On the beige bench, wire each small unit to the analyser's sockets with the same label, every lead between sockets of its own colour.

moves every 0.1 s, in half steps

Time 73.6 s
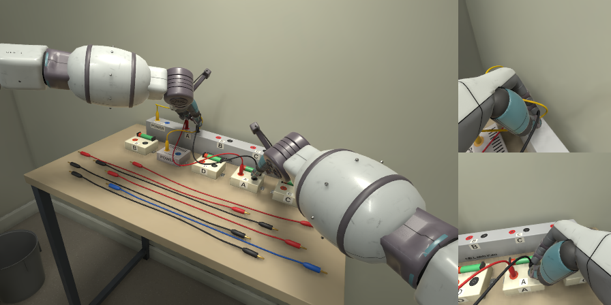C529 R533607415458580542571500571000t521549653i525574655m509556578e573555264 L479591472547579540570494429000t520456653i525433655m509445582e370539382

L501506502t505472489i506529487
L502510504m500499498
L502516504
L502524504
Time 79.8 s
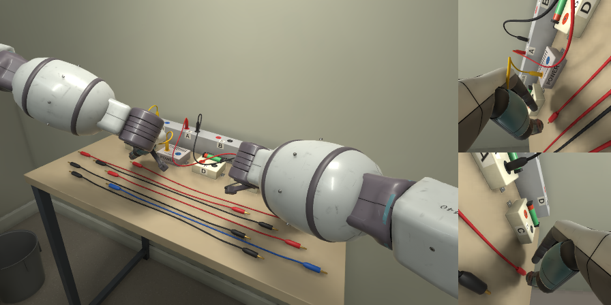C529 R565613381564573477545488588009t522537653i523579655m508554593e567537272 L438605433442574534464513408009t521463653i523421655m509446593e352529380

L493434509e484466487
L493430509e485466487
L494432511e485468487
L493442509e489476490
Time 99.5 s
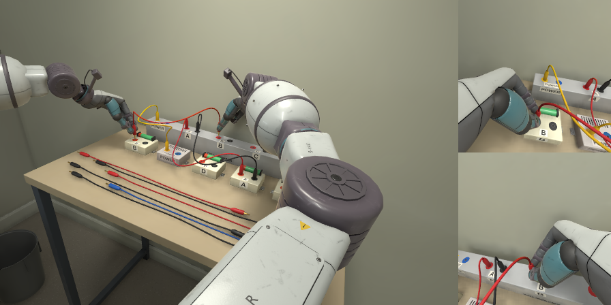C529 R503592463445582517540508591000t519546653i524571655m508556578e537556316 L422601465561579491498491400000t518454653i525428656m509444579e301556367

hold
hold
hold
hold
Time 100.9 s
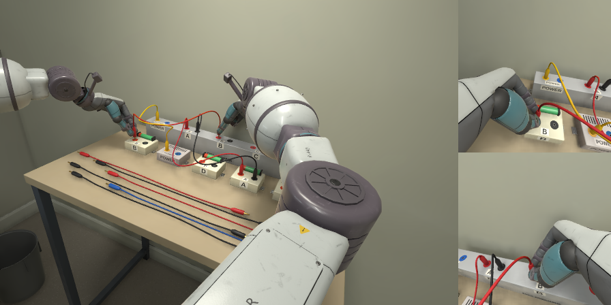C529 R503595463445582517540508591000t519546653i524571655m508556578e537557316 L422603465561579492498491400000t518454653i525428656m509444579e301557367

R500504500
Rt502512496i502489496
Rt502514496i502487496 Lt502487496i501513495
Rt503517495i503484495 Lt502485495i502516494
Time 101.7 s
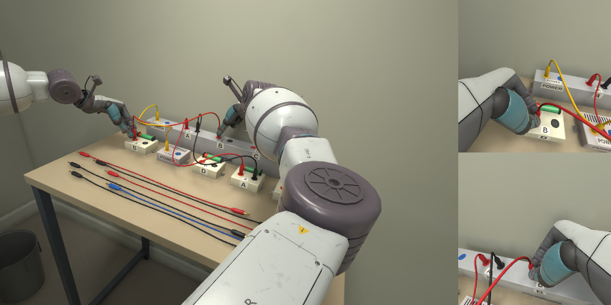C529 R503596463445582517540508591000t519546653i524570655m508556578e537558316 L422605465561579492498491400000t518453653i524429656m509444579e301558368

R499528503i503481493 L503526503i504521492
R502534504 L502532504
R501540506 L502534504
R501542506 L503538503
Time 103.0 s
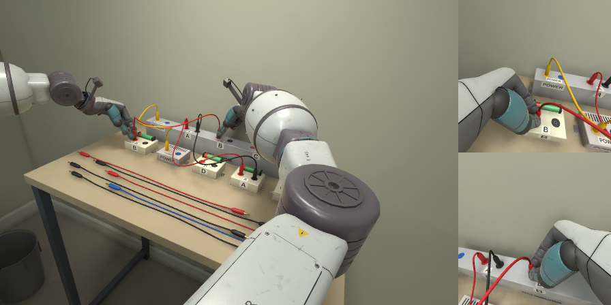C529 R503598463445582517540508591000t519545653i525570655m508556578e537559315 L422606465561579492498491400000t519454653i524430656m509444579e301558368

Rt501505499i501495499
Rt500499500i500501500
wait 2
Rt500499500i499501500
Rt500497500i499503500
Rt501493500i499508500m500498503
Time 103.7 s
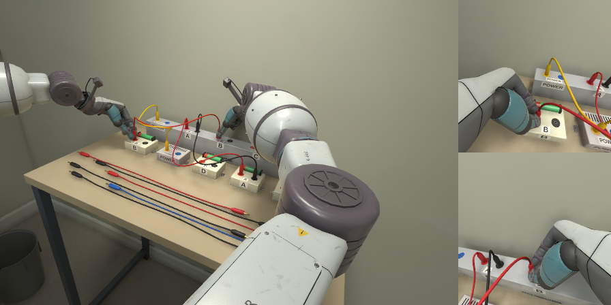C529 R503598463445582517540508591002t518542653i524573655m508556578e537559316 L422606465561579492498491400000t519454653i524430656m509444579e301558368

Rt503492500i499508500m500499505
Rt502495500i499505500m500499510
Rt502499500
Rm500500504
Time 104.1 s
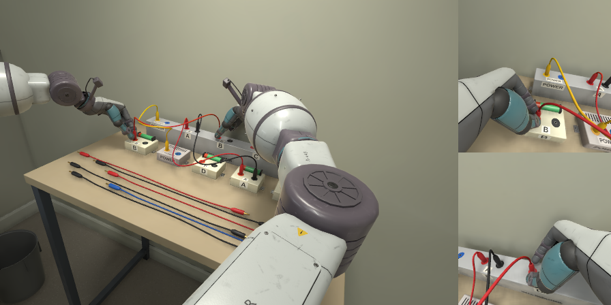C529 R503598463445582517540508591010t521536653i523579655m509554588e537559316 L422606465561579492498491400000t519454653i524430656m509444579e301558368

Rm500500503
R506494499t500501500m500500503
R514482496
R525464493m500500503
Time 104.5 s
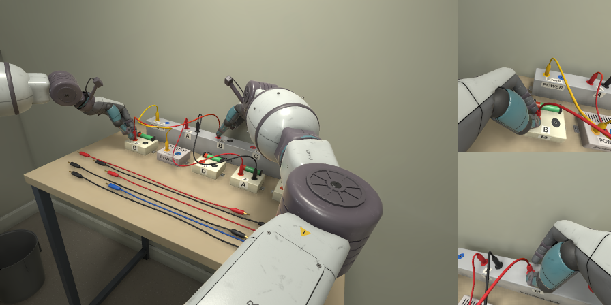C529 R504596463445582517540508591009t521537653i523579655m509554591e537558315 L422606465561579491498491400000t519454653i524430656m509444579e301558368

R534452492 Lt506480493i504520492
R542432491e509466490
R541418489e506456489
R523402492500500500500e496450495
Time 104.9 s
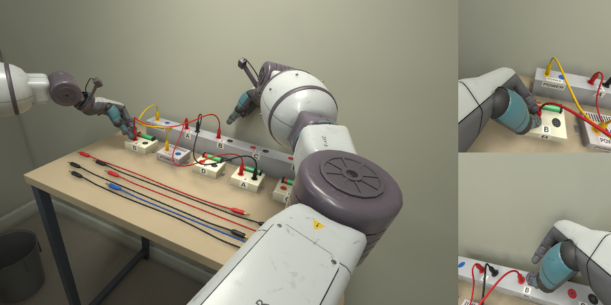C529 R513580460445582517540508591009t521537653i523579655m509554592e539552313 L422606465561579491498491400000t520454653i526430656m509444579e301559368

R494400502503502501500e486452504
R454426516503504503500e477464512
R423468525503506503500e474478516 L503504501
R417510530503506503500e476494519
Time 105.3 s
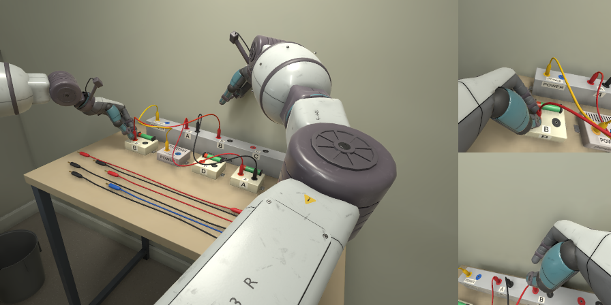C529 R504567463444580520542507590009t521537653i523579655m509554592e535544315 L422606465561579491498491400000t520454653i526430656m509444579e301558368

R424544526503504501500
R444568522503502501500
R455568517
R465564515
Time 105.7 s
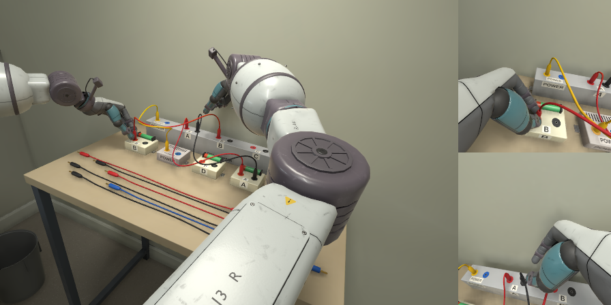C529 R490580468444580522544505590009t521537653i523579655m509554592e532548319 L422606465561579491498491400000t520454653i526430656m509444579e301559368

R467554514e488520512
R471548513e487510510
R474540511e488514512
R479530511e488512507
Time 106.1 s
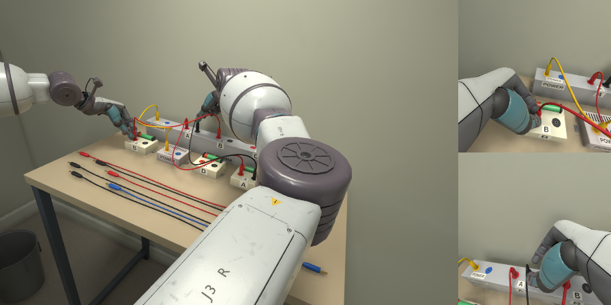C529 R484589470444580522544505590009t521537653i523579655m509554592e529552321 L422607465561579491498491400000t520454653i526430656m509444579e301558368

R484532509500502500500e491514508 Lt506479493
R488518507
R491516504
hold
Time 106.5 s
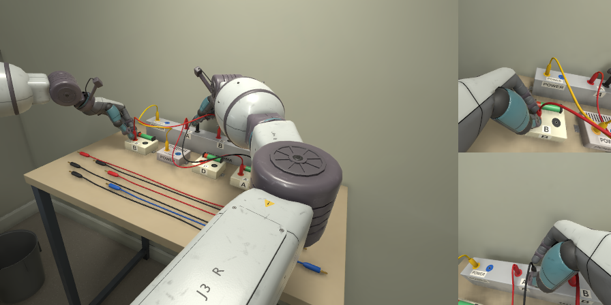C529 R481593471444580523544505590009t521537653i523579655m509554592e527554322 L422607465561579491498491400000t520454653i526430656m509444579e301558368

R499504503
R501502502
hold
hold
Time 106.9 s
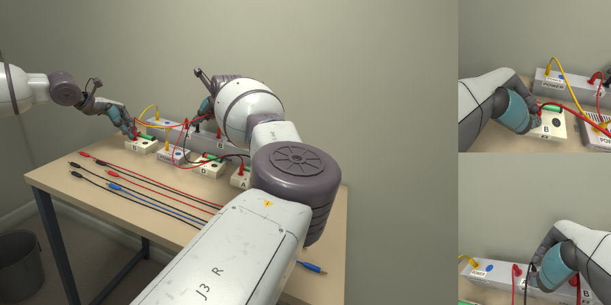C529 R481593471444580523544505590009t521537653i523579655m509554592e527554323 L422607465561579491498491400000t520454653i526430656m509444579e301558368

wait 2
R501504502
hold
R499504503
hold
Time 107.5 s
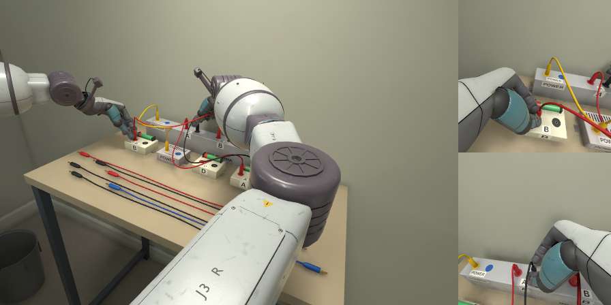C529 R481593472444580523544505590009t521537653i523579655m509554592e527554323 L422607465561579491498491400000t520454653i526430656m509444579e301558368

hold
hold
Lt507479493
hold
R501504502
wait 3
Rt500501500i500497500
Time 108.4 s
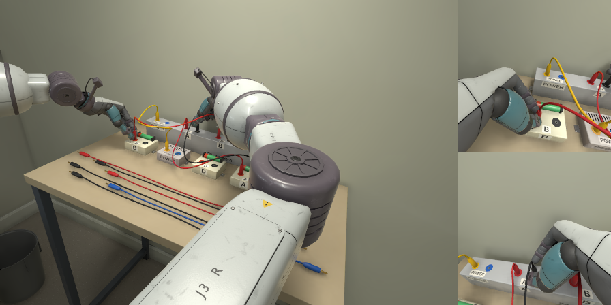C529 R481594472444580523544505590009t521537653i523579655m509554592e527555323 L422607465561579491498491400000t521454653i526430656m509444579e301558368

Rt500505500i501494500
Ri501493500
Rt500505500i501493500
Rt500504500i501493500
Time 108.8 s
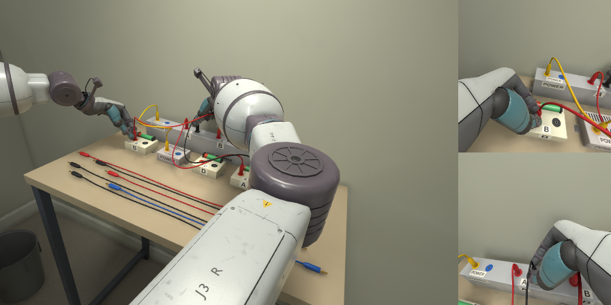C529 R481594472444580523544505590001t521542653i524573656m509554592e527555323 L422607465561579491498491400000t521454653i526430656m509444579e301558368

Rt500504500i500498499
Rt500504500i500500499
Rt501500500i500498499
Rt501509497i502486497m500500499
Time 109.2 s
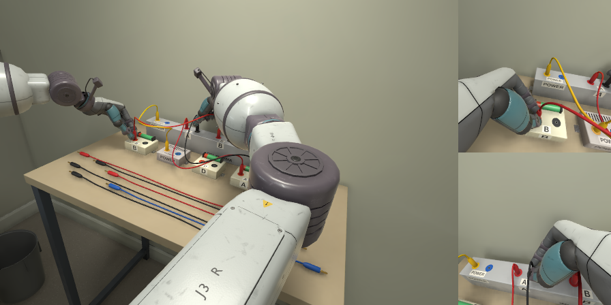C529 R481594472444580523544505590000t521545653i524572655m509554592e527555323 L422607465561579491498491400000t521454653i526430656m509444579e301558368

Rt502519493i504476492m500500496
Rt503527489i506469487
Rt503527489m500500496
R500502500m500500496
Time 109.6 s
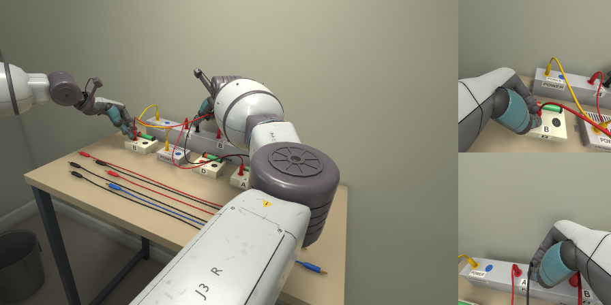C529 R481594472444580523544505589000t521546653i525568655m509554588e527555323 L422607465561579491498491400000t521454653i526430656m509444579e301558368

Ri506471487m500500496
Rm500500496 Lt508479493
Rm500500496
hold
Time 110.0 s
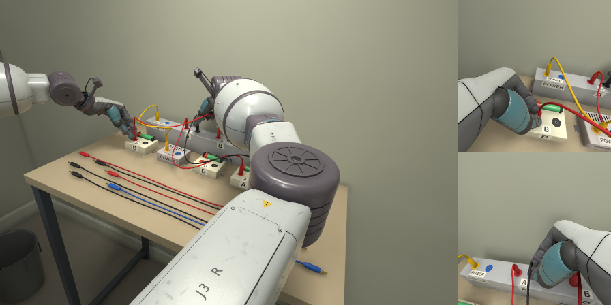C529 R481594472444580523544505589000t521546653i525568655m509554583e527555323 L422607465561579491498491400000t521454653i526430655m509444579e301558368

R501506502i506470487m500500496
R501510502
R501516502
R501526502t504528489m500502499
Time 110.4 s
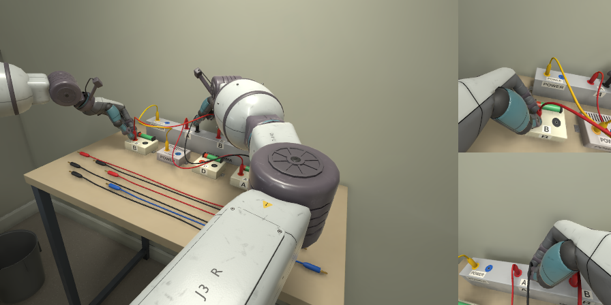C529 R482594472444579524544505590000t521546653i525567655m509554580e527555323 L422607465561579491498491400000t521454653i526430656m509444579e301558368

R501534502
R502540504
R502546504
R500554504
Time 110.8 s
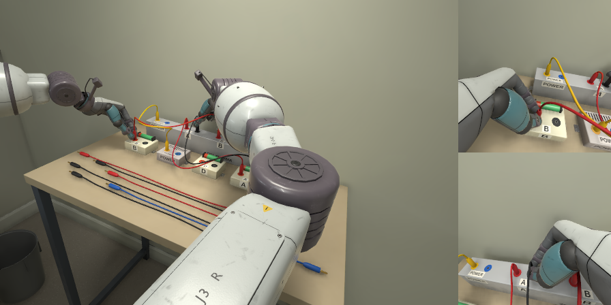C529 R482595472443579524544504590000t522545653i525567655m509556579e527557323 L422606465561579492498491400000t521453653i526429656m509444579e301559368

R500562504 L504504505500500500500
R500568504
R496570506
R492568508
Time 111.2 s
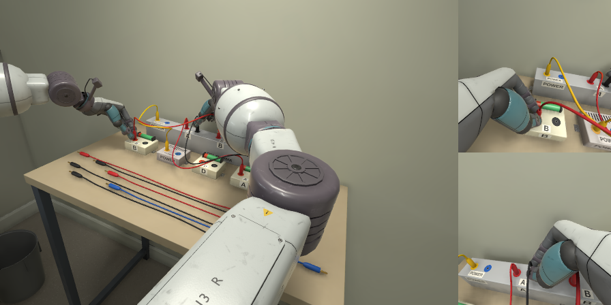C529 R482595472443578525544503590000t523545653i525568656m509556579e527558323 L422606465561579492498492400000t521452653i526428656m509444579e301559368

R496568511
R500568511e491516508
R502568505e497514503
R503568501e504516498
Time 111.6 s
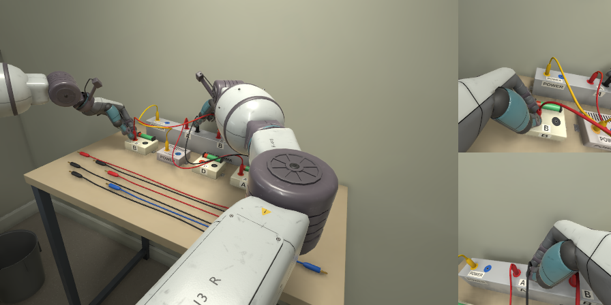C529 R482595472443578525544503590000t524544653i525567655m509556579e527557323 L422606464561579492498492400000t521452653i526428656m509444579e301559368

R498568501e502516499
R495564498e501512502
R494538501
R494514502
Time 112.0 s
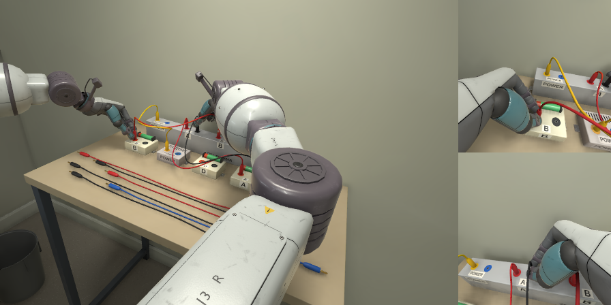C529 R482595472443578525544504590000t523545653i525568656m509556579e528556322 L422606465561579492498492400000t522453653i526429656m509444579e301559368

R497512503 Lt506486496i500516495
R496512502 L503504503t507483494i501517494
Lt507481493i501519493
Lt507479492i503520492
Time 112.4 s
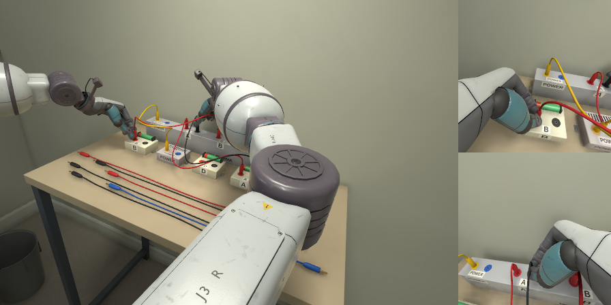C529 R482594472444579524544505590000t522545653i525568656m509556579e527556323 L422606465561579492498491400000t521454654i524429656m509444579e301559368

Rt503527489 Lt506484495i503515495
Rt502519493i504480491m500499503 Lt502494499i501505499
Rt500504498i500501499m500498509 Lt501500500i500499500
Rt500493500i499511499m500499509 Lt500501500
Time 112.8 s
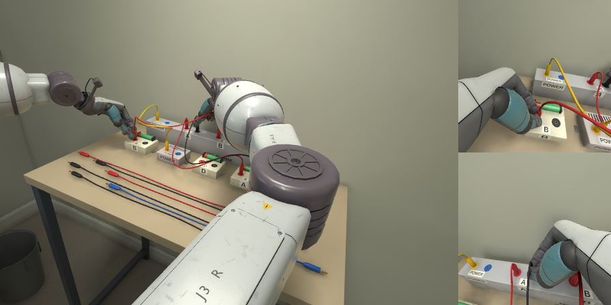C529 R482595472444579524544505589000t522545653i526569655m509555582e527556323 L422606465561579492498491400000t521455654i525429656m509444579e301559368

Rt499491500i498511499m500500508 Li500499500
Rt499490501i498511499m500500507 Lt501501500i500499500
Ri499505500m500500503 Lt501503500i500497500
Rt500499501i499501501m500500502 Lt501506499i499494499m500502503
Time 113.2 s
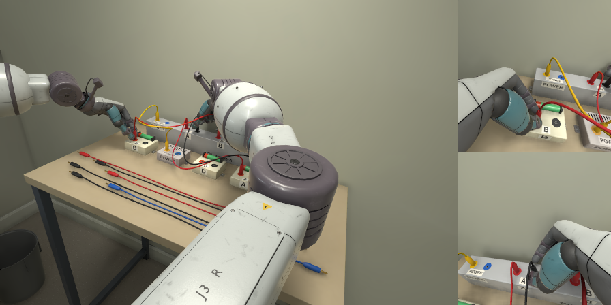C529 R481596472444580523544505590011t521536653i523581654m509554592e527556323 L422607465561579492498491400001t521457654i524427656m509444579e301559368

Rm500500501 Lt501509499i499493499m500501504
Ri500498500 Lt501506500m500501510
Lt500502500i499493501m500499507
Lm500500504
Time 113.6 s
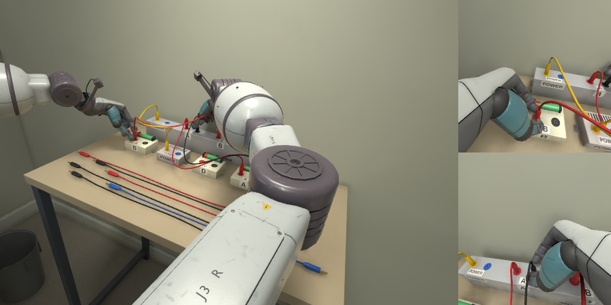C529 R482596472444580523544505590009t521537654i523579655m509554593e527556323 L423607465561579492498491400009t522464653i524425654m509445587e301559368

R503500501 L499500503i498493501m500500503
R508492499 L491492504i498492501m500500503
R515480495 L483480505
R526460489 L468462507i499492502m500500503
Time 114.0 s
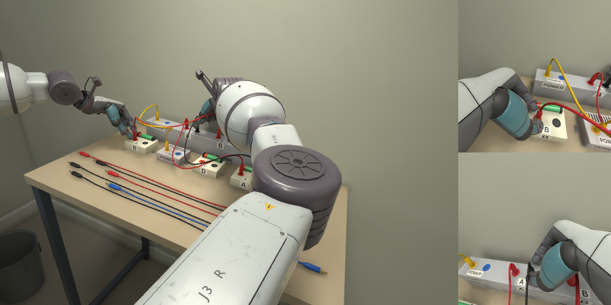C529 R483594471444580523544505590009t521537654i523579655m509554593e528555322 L421605465561579492498491400011t522463653i523419655m509445590e300558367

R531440486e516472487 L461448506i500498501
R532414484e511454486 L454434505501500502500i501503500e477478486
R525394478498500496500e507442486 L454426500502502504500i501505499e478472485
R520388456494500485500e513424475 L469426485505504515500e490482491
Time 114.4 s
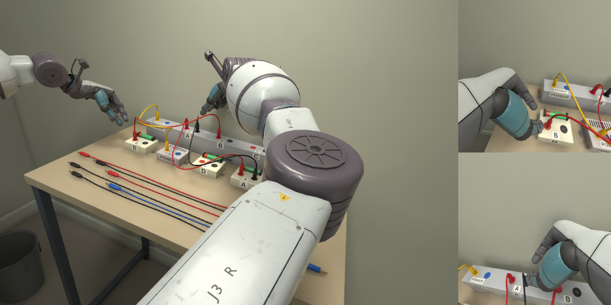C529 R489580469444580523544505589009t521537654i523579655m509554593e531546319 L413594466560580492498492400011t522463653i523418655m509445592e296554364

R520400430488500473500e522412460 L487432466508504527500i500502500e499460492
R531428406487502466500e540412441 L501436452511506535500
R543454388487502464500e552426429 L505436441512506536500
R550476380485502465500e554438424 L505450437512506536500
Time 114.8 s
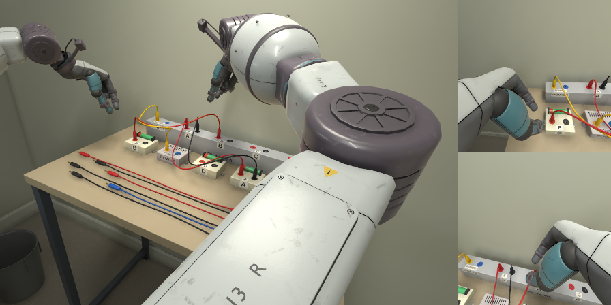C529 R496561450464592517547502589009t521537654i523579655m509554593e539529307 L410579457541591496495498400010t522463653i524421655m509445592e295545362

R551492382483500466500e550448424 L505458437512506536500
R553504385483500466500e547456423 L504466439510508537500
R553514385484502463500e542464427 L503474437510508539500
R553522385484502463500e539470429 L503482437510506539500
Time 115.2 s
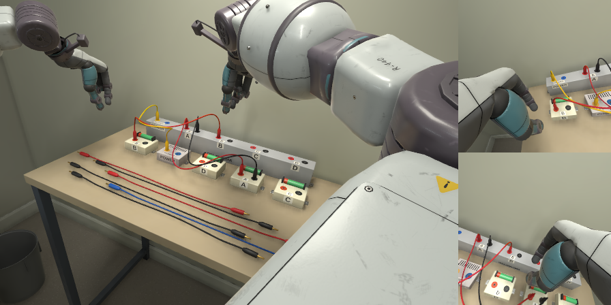C529 R508561425488599508548498588009t521537654i523579655m509554593e549520291 L409571444516599503490505401010t522463653i524421655m509445592e297538361

R553530385482502464500e541496439 L501488436510506539500e518484507
R554542389481502462500e540512446 L500502439510508539500e519498514
R555556395481502460500e540530456 L501516443511508541500
R551566401481502460500e533526461 L501530447512508543500
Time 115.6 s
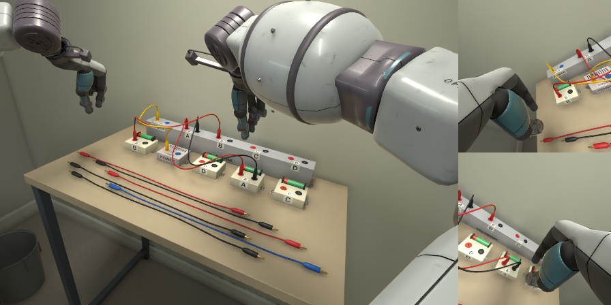C529 R521569401515599498548494587009t521537654i523579655m509554593e558521278 L408571432489599512484510402010t522463653i524421655m509445592e300535363

R548578405480502459500 L500544450513508545500
R542588416481502456500 L501568456513508545500
R536602428481502456500e506516499 L503588468513506545500
R527618447482502458500e496518521 L507612486512506543500
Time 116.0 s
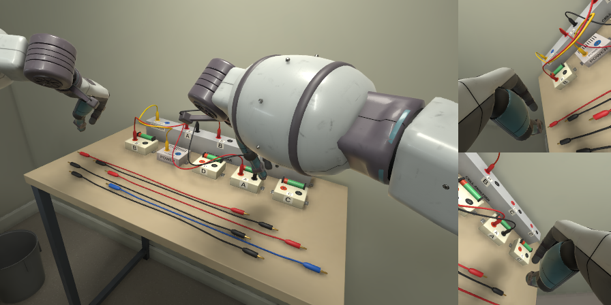C529 R531586382544589486547490588009t521537654i523579655m509554593e563525273 L406583423461589523475514404010t522463653i524421655m509445592e307534367

R519624463483502462500e487522541 L512620502511506541500
R509612481485502470500e481526552 L515614513507506532500
R503590492489502479500e480526550 L514592522505504522500
R498562496494502487500 L510564522503502512500
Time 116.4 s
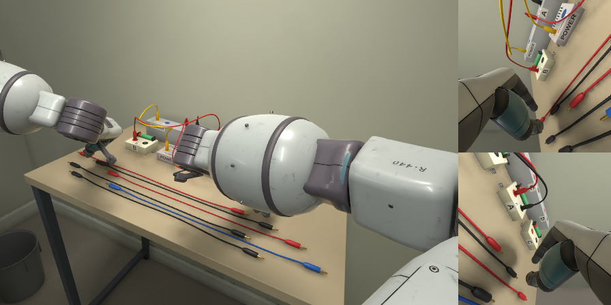C529 R535608376562575477546489588009t521537654i523579655m509554593e560530282 L408606426442576530468513406010t522463653i524421655m509445592e320539374

R497538497 L509538516502502506500
R497520499 L505518507
hold
hold
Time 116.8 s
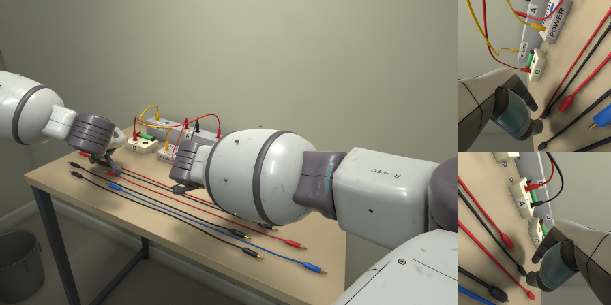C529 R535613376564573477546488588009t521537654i523579655m509554593e559532284 L409611428440574531467513406010t522463653i524421655m509445592e323541376

hold
hold
hold
R501498497
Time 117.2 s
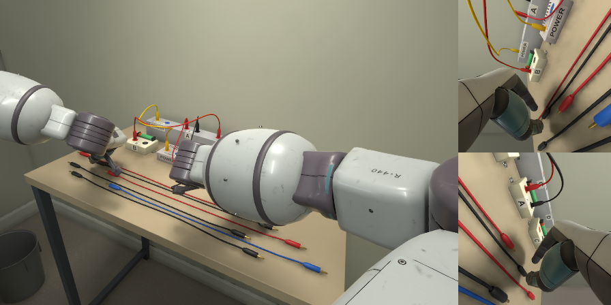C529 R535613376564574477546488588009t521537654i523579655m509554593e559532284 L409611428440574531467513406010t522463653i524421655m509445592e322541376

hold
hold
hold
R498512501497498493500 L501512502502500505500
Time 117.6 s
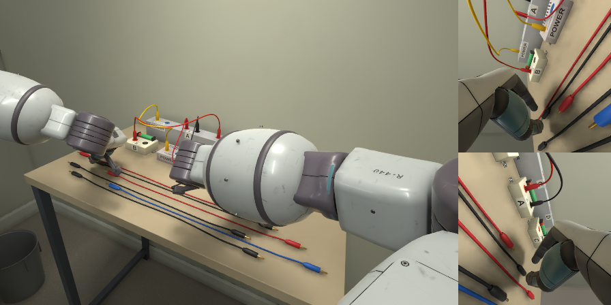C529 R535613376564573477546488588009t521537654i523579655m509554593e559532284 L409611428440574531467513406010t522463653i524421655m509445592e322541376

R497522503494498485500 L503524501506500513500e531500511
R497534503491500480500 L502534499509500520500e546500515
R497536503490500476500 L502536499510498524500
R498532501493500484500 L502532499507498516500
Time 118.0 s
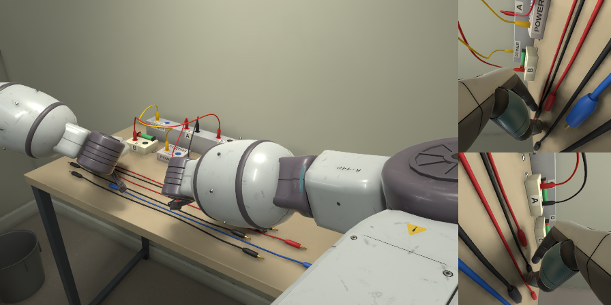C529 R534619376574561473543487589009t520537654i523579655m509554593e554534292 L409617428430562535466514407009t519463653i524421655m509445592e330542378

R498522501 L502522499
L498516501t504500501
Rt506499500 Lt505501501
Lt506502501
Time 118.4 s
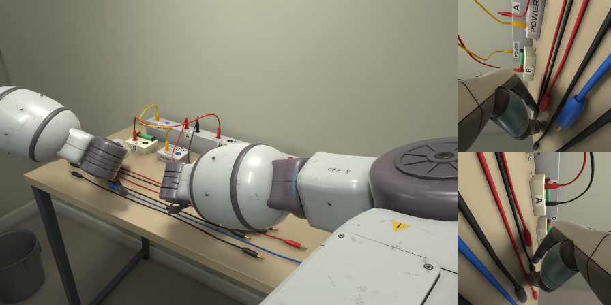C529 R534620376575560472543487589007t517539652i523579655m509554593e553535294 L409617428429561535466515407008t517461653i523420655m509445592e333543379

Rt508497500 Lt507502501
Rt509497501 Lt508502501i500502499
Lt509502501
Rt510497502
